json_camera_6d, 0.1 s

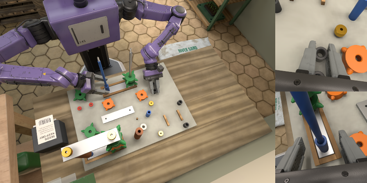R -166 -29 775, 71 14 69, 19 90 -39, 66. L 95 -4 827, 16 94 30, -96 22 -16, 22. Base. Camera 786, 6 -40 -91
{"right": {"position": [-0.166, -0.029, 0.775], "rotation": [0.675, -0.406, -0.616, 0.191, 0.903, -0.385], "gripper": 0.066}, "left": {"position": [0.095, -0.004, 0.827], "rotation": [0.215, 0.265, -0.940, -0.963, 0.216, -0.159], "gripper": 0.022}, "base": [0.000, 0.000, 0.000]}

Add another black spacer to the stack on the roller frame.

{"right": {"position": [-0.187, -0.021, 0.746], "rotation": [0.669, -0.431, -0.606, 0.234, 0.895, -0.379], "gripper": 0.066}, "left": {"position": [0.094, -0.016, 0.801], "rotation": [0.198, 0.268, -0.943, -0.970, 0.193, -0.149], "gripper": 0.000}, "base": [0.000, 0.000, 0.000]}
